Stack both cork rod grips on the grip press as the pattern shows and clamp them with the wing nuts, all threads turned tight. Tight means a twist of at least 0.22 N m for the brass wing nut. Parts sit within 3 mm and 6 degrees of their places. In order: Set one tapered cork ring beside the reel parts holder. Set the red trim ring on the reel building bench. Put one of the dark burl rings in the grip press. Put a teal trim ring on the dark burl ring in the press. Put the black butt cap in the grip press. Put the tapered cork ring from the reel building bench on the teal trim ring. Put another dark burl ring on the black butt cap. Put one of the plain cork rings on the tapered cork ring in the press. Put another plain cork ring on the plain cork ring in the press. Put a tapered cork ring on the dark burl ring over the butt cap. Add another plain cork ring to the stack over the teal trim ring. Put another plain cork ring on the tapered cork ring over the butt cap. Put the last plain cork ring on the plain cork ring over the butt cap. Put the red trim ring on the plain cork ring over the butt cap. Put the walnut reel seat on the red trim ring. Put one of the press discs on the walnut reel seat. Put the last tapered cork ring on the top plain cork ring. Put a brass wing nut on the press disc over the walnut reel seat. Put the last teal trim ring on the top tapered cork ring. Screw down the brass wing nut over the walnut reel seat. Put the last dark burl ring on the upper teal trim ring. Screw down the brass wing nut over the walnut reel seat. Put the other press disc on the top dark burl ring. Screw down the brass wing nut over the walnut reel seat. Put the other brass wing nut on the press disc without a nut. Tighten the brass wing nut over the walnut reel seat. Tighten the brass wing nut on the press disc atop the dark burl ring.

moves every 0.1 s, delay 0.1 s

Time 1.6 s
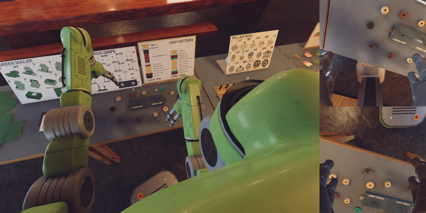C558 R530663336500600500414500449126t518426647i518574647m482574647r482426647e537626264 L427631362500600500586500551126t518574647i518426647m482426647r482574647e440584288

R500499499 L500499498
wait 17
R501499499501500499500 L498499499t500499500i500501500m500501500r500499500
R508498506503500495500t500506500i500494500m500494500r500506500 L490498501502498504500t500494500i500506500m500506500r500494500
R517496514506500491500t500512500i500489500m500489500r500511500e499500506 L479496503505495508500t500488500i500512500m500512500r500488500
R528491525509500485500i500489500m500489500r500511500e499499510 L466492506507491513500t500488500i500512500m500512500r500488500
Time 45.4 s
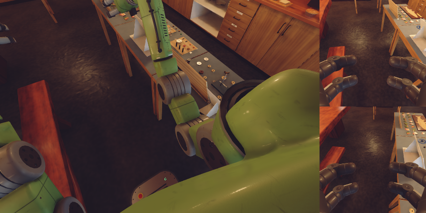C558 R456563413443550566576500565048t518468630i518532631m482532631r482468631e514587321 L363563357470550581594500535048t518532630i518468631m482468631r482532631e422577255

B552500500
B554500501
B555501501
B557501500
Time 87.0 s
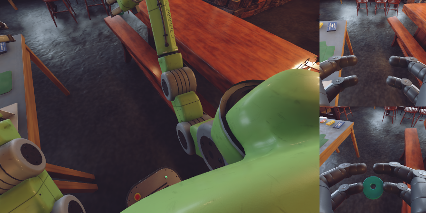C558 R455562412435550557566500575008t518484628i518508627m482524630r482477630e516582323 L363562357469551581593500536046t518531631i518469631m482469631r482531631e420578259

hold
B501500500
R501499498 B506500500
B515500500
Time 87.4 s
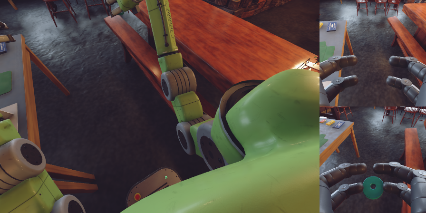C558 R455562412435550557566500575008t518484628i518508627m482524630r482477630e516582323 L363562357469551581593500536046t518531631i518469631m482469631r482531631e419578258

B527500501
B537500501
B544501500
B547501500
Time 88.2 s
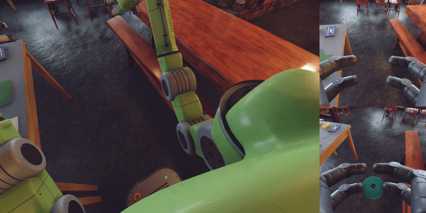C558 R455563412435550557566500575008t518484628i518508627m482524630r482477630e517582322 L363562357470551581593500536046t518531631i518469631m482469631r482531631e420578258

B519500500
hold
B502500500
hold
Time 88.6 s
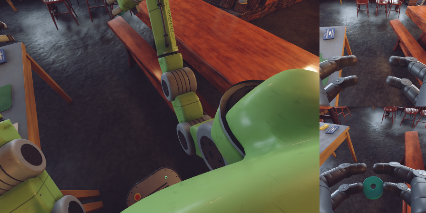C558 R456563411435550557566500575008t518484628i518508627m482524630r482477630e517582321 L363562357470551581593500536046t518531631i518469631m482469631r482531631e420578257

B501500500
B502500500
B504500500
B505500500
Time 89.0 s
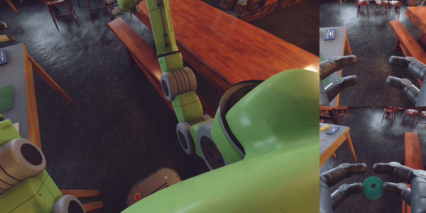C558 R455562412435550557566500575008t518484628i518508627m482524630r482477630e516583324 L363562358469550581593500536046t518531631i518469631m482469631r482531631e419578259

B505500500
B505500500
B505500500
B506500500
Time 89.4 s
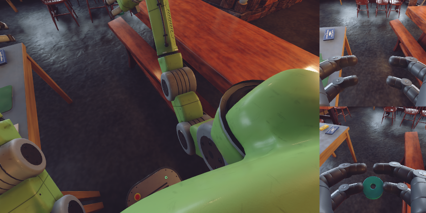C558 R455562412435550557566500575008t518484628i518508627m482524630r482477630e517583322 L363562357469551581593500536046t518531631i518469631m482469631r482531631e420578258

B506501500
B507501500
B508500500
B509500500
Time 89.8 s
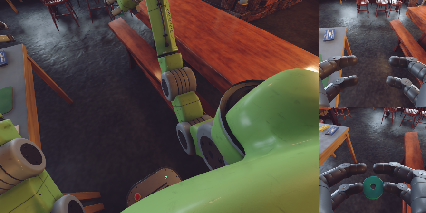C558 R455562412435550557566500575008t518484628i518508627m482524630r482477630e516583323 L363562357469551581593500536046t518531631i518469631m482469631r482531631e419578259

B509500500
B509500500
B509500501
B510500501
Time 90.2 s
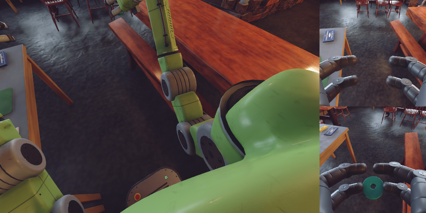C558 R455562412435550557566500575008t518484628i518508627m482524630r482477630e516583323 L363562357469551581593500536046t518531631i518469631m482469631r482531631e419578258

B511500500
B511500500
B511500500
B511500500
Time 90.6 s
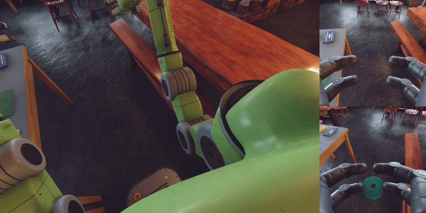C558 R455562412435550557566500575008t518484628i518508627m482524630r482477630e516582323 L363562357469551581593500536046t518531631i518469631m482469631r482531631e419578259

B511500500
B511500500
B512500500
B512500500
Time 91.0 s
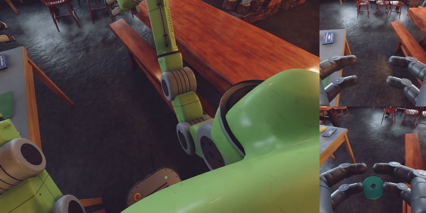C558 R455562412435550557566500575008t518484628i518508627m482524630r482477630e516583323 L363562357469551581593500536046t518531631i518469631m482469631r482531631e419578259

B512500500
B512500500
B512501500
B511501500
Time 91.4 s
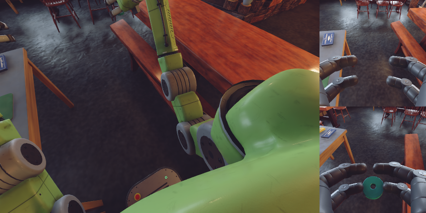C558 R455562412435550557566500575008t518484628i518508627m482524630r482477630e517582323 L363562357469551581593500536046t518531631i518469631m482469631r482531631e420578258

B511500500
B511500500
B511500500
B511500500
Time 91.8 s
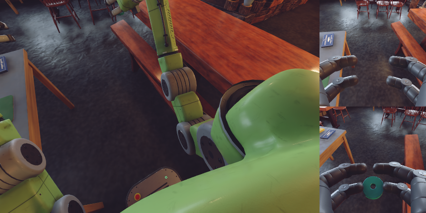C558 R455562412435550557566500575008t518484628i518508627m482524630r482477630e517583323 L363562357469550581593500536046t518531631i518469631m482469631r482531631e420578259

B511500500
B511500500
B510500500
B509500500
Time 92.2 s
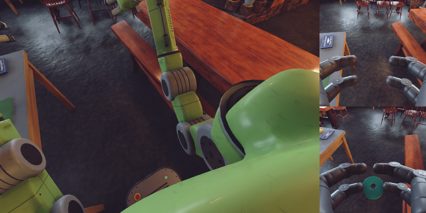C558 R455562412435550557566500575008t518484628i518508627m482524630r482477630e516582323 L363562357469551581593500536046t518531631i518469631m482469631r482531631e419578258

B509500500
B509500500
B508500500
B508500500
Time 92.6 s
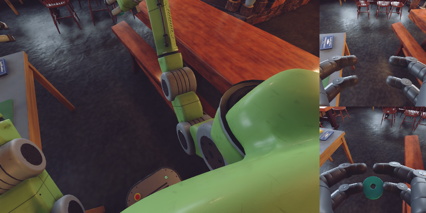C558 R455562412435550557566500575008t518484628i518508627m482524630r482477630e516583323 L363562357469550581593500536046t518531631i518469631m482469631r482531631e419578259

B507500500
B507500500
B506500500
B506500500
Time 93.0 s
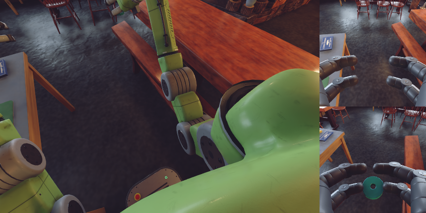C558 R455562412435550557566500575008t518484628i518508627m482524630r482477630e517582322 L363562357469551581593500536046t518531631i518469631m482469631r482531631e420578258

B505500500
B504500500
B503500500
B503500500
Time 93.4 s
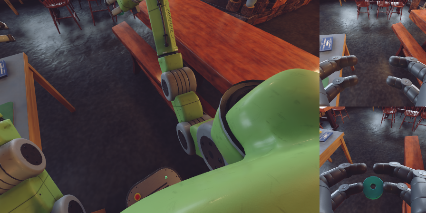C558 R455562412435550557566500575008t518484628i518508627m482524630r482477630e517582323 L363562357469551581593500536046t518531631i518469631m482469631r482531631e420578258

hold
B502500500
hold
B502500500
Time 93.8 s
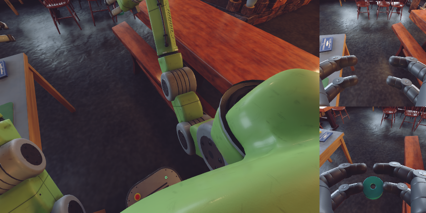C558 R455562412435550557566500575008t518484628i518508627m482524630r482477630e517583323 L363562357469551581593500536046t518531631i518469631m482469631r482531631e420578258

B508500500
B519501500
B530501500
B539501500
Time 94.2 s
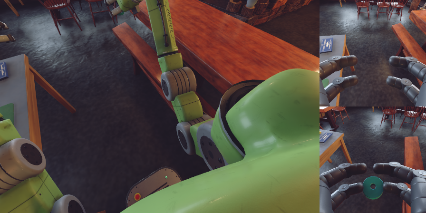C558 R455561413435549557566500575008t518484628i518508627m482524630r482477630e515583325 L363561358469550581593500536046t518531631i518469631m482469631r482531631e418578260

B545500501
B548500501
B547500500
B543501500
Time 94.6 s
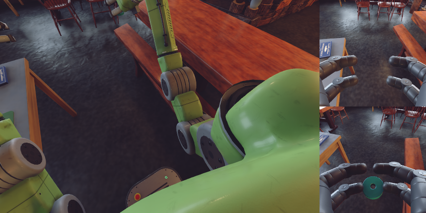C558 R455563413435550557566500575008t518484628i518508627m482524630r482477630e517582323 L363563358470551581593500536046t518531631i518469631m482469631r482531631e420578258

B536501500
B526500500
B515500500
hold
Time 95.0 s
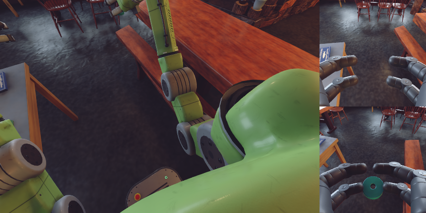C558 R456563412435550557566500575008t518484628i518508627m482524630r482477630e517582321 L363562357470551581593500536046t518531631i518469631m482469631r482531631e420578257

B501500500
B501500500
B502500500
B504500500
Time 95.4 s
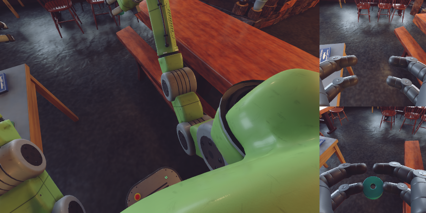C558 R455561412435550557566500575008t518484628i518508627m482524630r482477630e516583323 L363561357469550581593500536046t518531631i518469631m482469631r482531631e419578259

B505500500
B506500500
B506500500
B506500500
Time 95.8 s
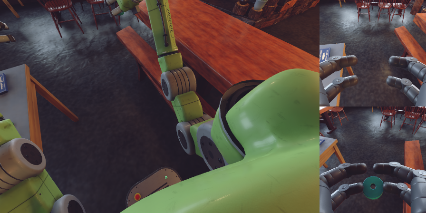C558 R455563412435550557566500575008t518484628i518508627m482524630r482477630e517582322 L363562357470551581593500536046t518531631i518469631m482469631r482531631e420578258

B506500500
B507500500
B509500500
B510500500
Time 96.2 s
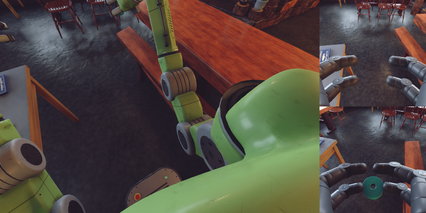C558 R455562412435550557566500575008t518484628i518508627m482524630r482477630e516583323 L363562357469550581593500536046t518531631i518469631m482469631r482531631e419578259

B510500500
B510500500
B510500500
B511500500
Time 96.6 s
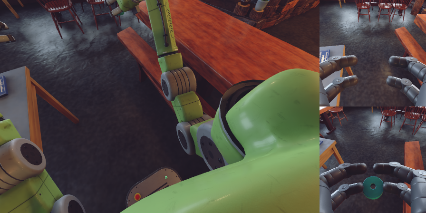C558 R455562412435550557566500575008t518484628i518508627m482524630r482477630e517582322 L363562357469551581593500536046t518531631i518469631m482469631r482531631e420578258

B511501500
B511501500
B511500500
B512500500
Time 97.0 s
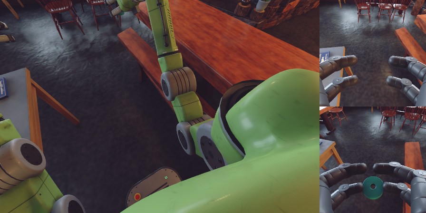C558 R455562412435550557566500575008t518484628i518508627m482524630r482477630e516583323 L363562357469551581593500536046t518531631i518469631m482469631r482531631e419578259

B512500500
B512500500
B511500500
B511500500
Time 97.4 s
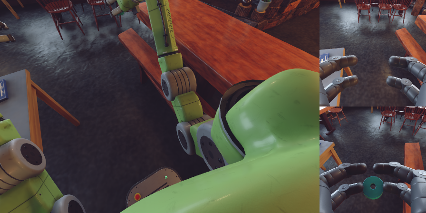C558 R455562412435550557566500575008t518484628i518508627m482524630r482477630e516583323 L363562357469551581593500536046t518531631i518469631m482469631r482531631e419578258

B511500500
B511500500
B510500500
B510500500
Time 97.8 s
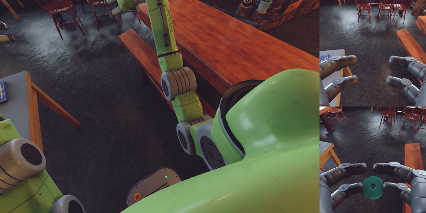C558 R455562412435550557566500575008t518484628i518508627m482524630r482477630e516583323 L363562357469551581593500536046t518531631i518469631m482469631r482531631e419578259

B509500500
B509500500
B508500500
B508500500
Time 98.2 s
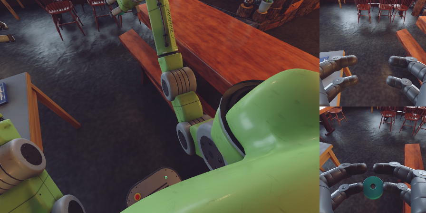C558 R455562412435550557566500575008t518484628i518508627m482524630r482477630e516583323 L363562357469551581593500536046t518531631i518469631m482469631r482531631e419578259

B507500500
B506500501
B505501500
B505501500
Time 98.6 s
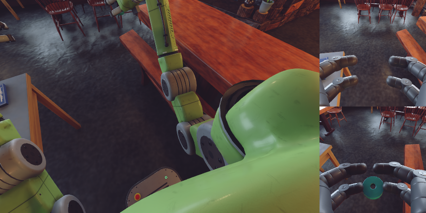C558 R455562412435550557566500575008t518484628i518508627m482524630r482477630e517582322 L363562357469551581593500536046t518531631i518469631m482469631r482531631e420578258

B504500500
B503500500
hold
B501500500
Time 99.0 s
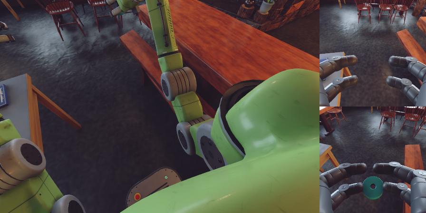C558 R455562412435550557566500575008t518484628i518508627m482524630r482477630e517583323 L363562357469551581593500536046t518531631i518469631m482469631r482531631e420578258

B502499501
B509500500
B519500500
B530500500
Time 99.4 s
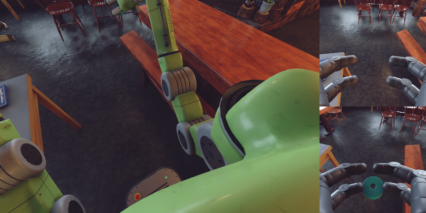C558 R455562412435550557566500575008t518484628i518508627m482524630r482477630e516583324 L363562358469550581593500536046t518531631i518469631m482469631r482531631e419578259

B538500501
B544500501
B547500501
B547500501
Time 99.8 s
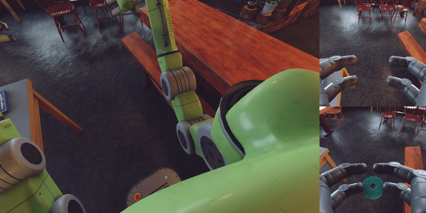C558 R455563413435550557566500575008t518484628i518508627m482524630r482477630e516582323 L363562358469551581593500536046t518531631i518469631m482469631r482531631e419578259

B543500500
B536500500
B527500500
B517500501
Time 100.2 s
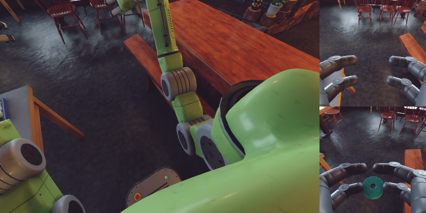C558 R455563412435550557566500575008t518484628i518508627m482524630r482477630e517582322 L363562357470551581593500536046t518531631i518469631m482469631r482531631e420578257

hold
hold
B500500500
B502500500
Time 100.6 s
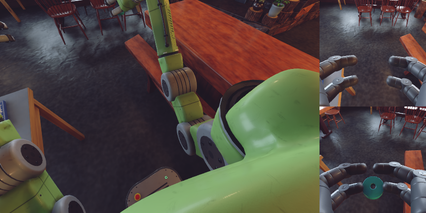C558 R456562411435550557566500575008t518484628i518508627m482524630r482477630e517583322 L363562357469551581593500536046t518531631i518469631m482469631r482531631e420578257

B503500500
B503500500
B504500500
B505500500
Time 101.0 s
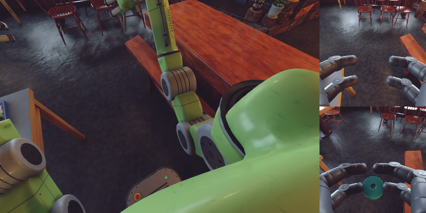C558 R455562412435550557566500575008t518484628i518508627m482524630r482477630e516582323 L363562358470551581593500536046t518531631i518469631m482469631r482531631e419578259

B505500500
B505500500
B506500500
B507500500
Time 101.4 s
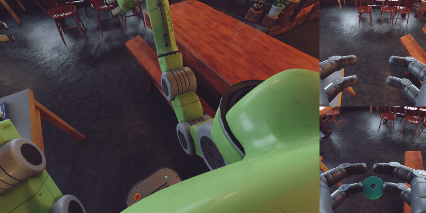C558 R455562412435550557566500575008t518484628i518508627m482524630r482477630e516583323 L363562357469550581593500536046t518531631i518469631m482469631r482531631e419578259

B508500500
B508500500
B509500500
B509500500
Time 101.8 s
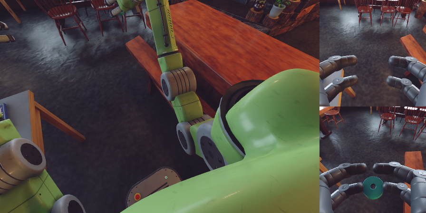C558 R455562412435550557566500575008t518484628i518508627m482524630r482477630e516582323 L363562357469551581593500536046t518531631i518469631m482469631r482531631e419578258

B509500500
B509500500
B510500500
B511500500
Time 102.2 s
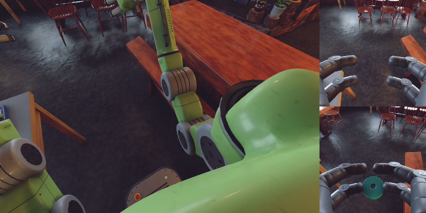C558 R455562412435550557566500575008t518484628i518508627m482524630r482477630e516583323 L363562357469551581593500536046t518531631i518469631m482469631r482531631e419578259

B511500500
B511500500
B511500500
B511500501
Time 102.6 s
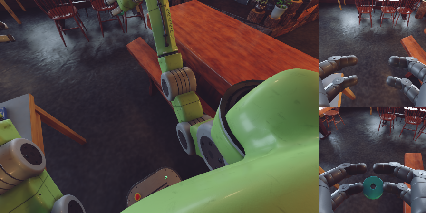C558 R455562412435550557566500575008t518484628i518508627m482524630r482477630e516582323 L363562357469551581593500536046t518531631i518469631m482469631r482531631e420578258

B511500501
B512500500
B512500500
B512500500
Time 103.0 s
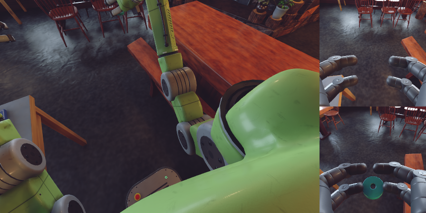C558 R455562412435550557566500575008t518484628i518508627m482524630r482477630e516583323 L363562357469550581593500536046t518531631i518469631m482469631r482531631e419578259

B511500500
B512500500
B512500500
B512500500
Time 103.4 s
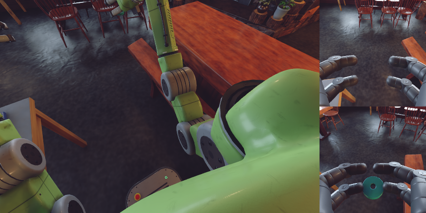C558 R455562412435550557566500575008t518484628i518508627m482524630r482477630e517582323 L363562357469551581593500536046t518531631i518469631m482469631r482531631e420578258

B511500500
B511500501
B511500500
B510500500
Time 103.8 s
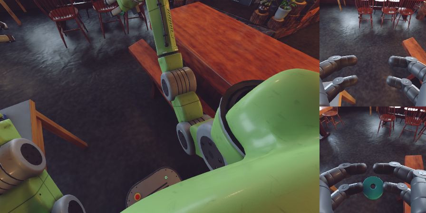C558 R455562412435550557566500575008t518484628i518508627m482524630r482477630e517582323 L363562357469551581593500536046t518531631i518469631m482469631r482531631e420578258

B510500500
B510500501
B510500500
B509500500
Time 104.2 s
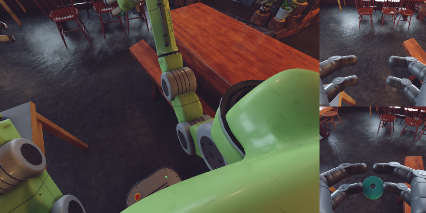C558 R455562412435550557566500575008t518484628i518508627m482524630r482477630e516583323 L363562357469550581593500536046t518531631i518469631m482469631r482531631e419578259

B508500500
B508500500
B508500500
B507500500
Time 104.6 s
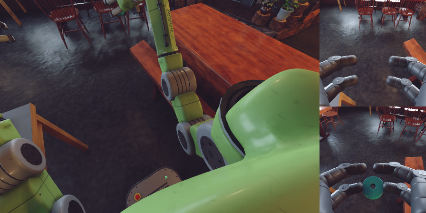C558 R455562412435550557566500575008t518484628i518508627m482524630r482477630e517582323 L363562357469551581593500536046t518531631i518469631m482469631r482531631e420578258

B506500500
B506500500
B506500500
B505500500
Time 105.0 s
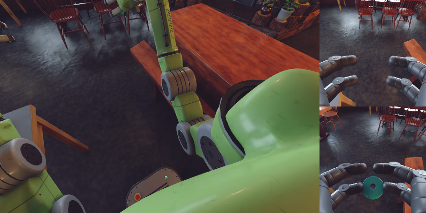C558 R455562412435550557566500575008t518484628i518508627m482524630r482477630e517582323 L363562357469551581593500536046t518531631i518469631m482469631r482531631e420578258

B504500500
B503500500
B503500500
hold
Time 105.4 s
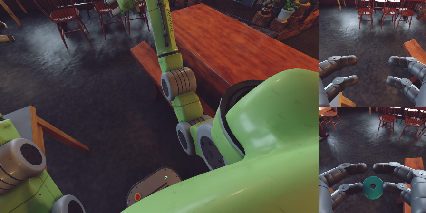C558 R455562412435550557566500575008t518484628i518508627m482524630r482477630e517582323 L363562357469551581593500536046t518531631i518469631m482469631r482531631e420578258

B502500500
hold
B503500500
B510500501
